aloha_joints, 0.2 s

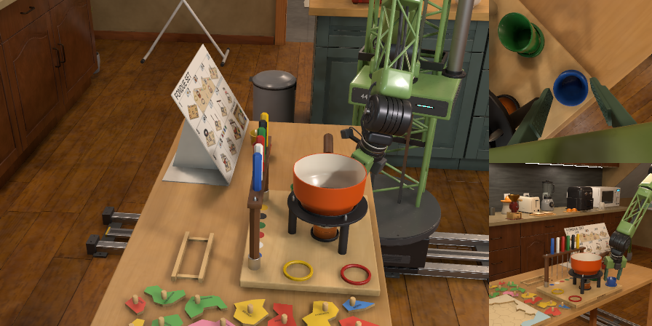R joints -9 45 100 -23 44 129, 858 60 59, -6 -29 -95, -98 21 0, 68. Torso joints 561. Base. Camera 2196 350 885, -80 -35 -49, -40 92 0
[-0.159, 0.782, 1.742, -0.409, 0.775, 2.259, 0.65, 0.561, 0.000, 0.000, 0.000]

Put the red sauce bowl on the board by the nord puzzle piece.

[-0.165, 0.760, 1.736, -0.396, 0.803, 2.249, 0.65, 0.561, 0.000, 0.000, 0.000]
